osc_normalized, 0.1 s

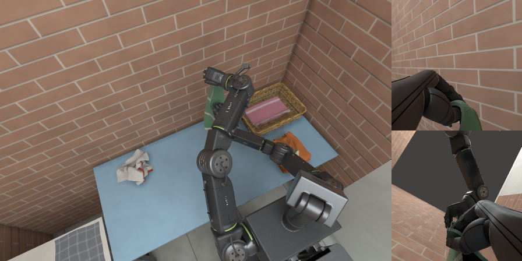R 635 -4 464, 73 27 63, -64 -5 77, 4, tips 13 30 105, 18 45 106, 4 47 106, -11 48 102, -23 49 92. L 680 -16 642, 75 -12 -65, -49 -75 -44, 0, tips 11 -29 105, 18 -39 104, 6 -42 107, -10 -38 102, -24 -40 92. Base. Camera 41 291 1328, 50 -16 -85, -42 -91 -7

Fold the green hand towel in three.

[0.000, 0.000, 0.000, 0.000, 0.000, 0.000, 1.00, 0.000, 0.009, 0.001, 0.001, -0.010, -0.005, 0.000, -0.010, 0.000, 0.000, -0.009, 0.000, 0.000, -0.011, 0.000, 0.000, 0.000, 0.000, 0.000, 0.000, 0.000, 1.00, 0.000, 0.000, 0.000, 0.000, 0.000, 0.000, 0.000, 0.000, 0.000, 0.000, 0.000, 0.000, 0.000, 0.000, 0.000, 0.000, 0.000, 0.000]
